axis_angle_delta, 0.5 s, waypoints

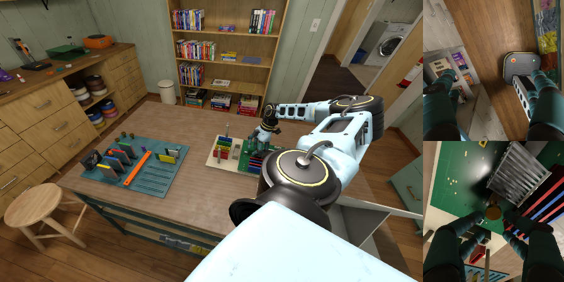R 235 -636 74, 13 17 -98, -79 62 0, 30, tips 19 -23 131, 19 23 131, -19 23 131, -19 -23 131. L 300 357 231, 0 0 -100, 0 -100 0, 112, tips 19 66 131, 19 -66 131, -19 -66 131, -19 66 131. Base. Head -55 44. Camera 98 -68 659, 41 -59 -70, -82 -57 0

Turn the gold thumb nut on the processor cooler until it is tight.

right position: -2.0 0.1 0.0; rotation: 0.01 0.00 1.00 73.5; gripper: 3.0; thumb: 0.0 0.0 0.0; index: 0.0 0.1 0.0; middle: 0.0 0.0 0.0; ring: 0.0 0.0 0.0
left position: 0.0 0.0 0.0; rotation: -0.02 1.00 -0.07 0.1
base: 0.0 0.0 0.0
